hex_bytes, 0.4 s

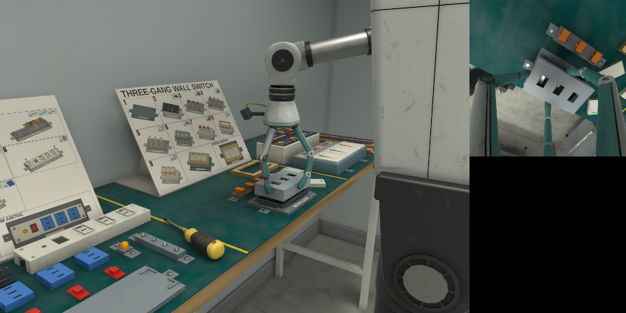R 108 306 847, 0 100 0, 60 0 80, 86, tips 0 -47 199, 45 26 199, -43 25 199. Base. Camera 359, 0 27 96, 100 -1 0

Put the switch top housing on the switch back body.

80880481A7EE80D7E49758008008007E88177F180E810800800800800
